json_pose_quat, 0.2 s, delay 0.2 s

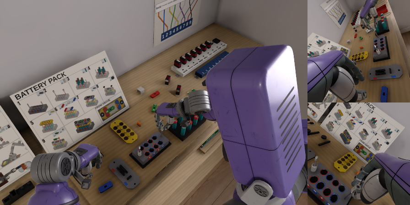R 479 -111 129, 4 7 -100, 98 20 5, 4, tips 14 36 124, 25 56 126, 6 55 125, -10 43 56. L 486 207 184, 0 0 -100, -46 89 0, 19, tips 15 -30 124, 24 -63 125, 6 -64 125, -10 -40 66. Base. Camera 108 333 889, 47 -49 -73, -70 -71 3
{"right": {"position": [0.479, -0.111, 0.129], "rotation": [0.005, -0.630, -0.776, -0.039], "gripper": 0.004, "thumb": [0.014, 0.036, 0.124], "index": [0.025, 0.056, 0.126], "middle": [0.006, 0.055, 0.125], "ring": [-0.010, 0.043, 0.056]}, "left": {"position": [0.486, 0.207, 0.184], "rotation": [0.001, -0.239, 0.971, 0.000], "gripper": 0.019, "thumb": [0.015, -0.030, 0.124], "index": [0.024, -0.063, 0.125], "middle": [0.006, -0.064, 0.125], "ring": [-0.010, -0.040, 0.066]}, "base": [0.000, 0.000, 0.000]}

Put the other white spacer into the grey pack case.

{"right": {"position": [0.479, -0.111, 0.118], "gripper": 0.000, "thumb": [0.016, 0.048, 0.120], "index": [0.022, 0.047, 0.123], "middle": [0.006, 0.050, 0.123]}}
